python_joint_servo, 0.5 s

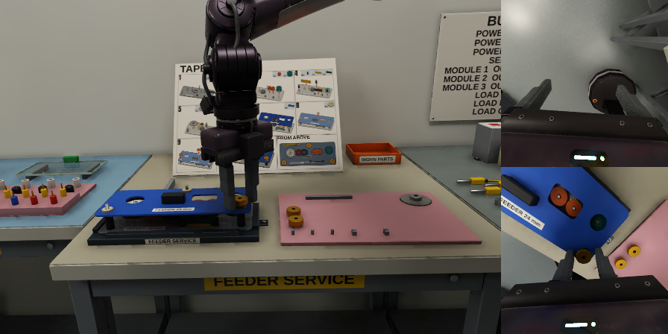R joints 50 38 -85 97 -71 -33 150, 378 -137 67, 0 0 -100, -15 -99 0, 36. L joints 74 58 -94 84 -71 -7 115, 486 355 158, 0 0 -100, 0 -100 0, 110. Torso joints 945. Base. Camera -14 278 307, 63 -71 -31, -76 -65 -4
right.servo_j([0.877, 0.665, -1.487, 1.686, -1.241, -0.574, 2.625])
right.gripper.move(0.036)
left.servo_j([1.283, 1.020, -1.633, 1.474, -1.247, -0.119, 2.011])
left.gripper.move(0.110)
torso.move(0.945)
base.move(0.000, 0.000, 0.000)

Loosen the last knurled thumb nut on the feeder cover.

right.servo_j([0.877, 0.664, -1.486, 1.684, -1.244, -0.572, 2.627])
right.gripper.move(0.000)
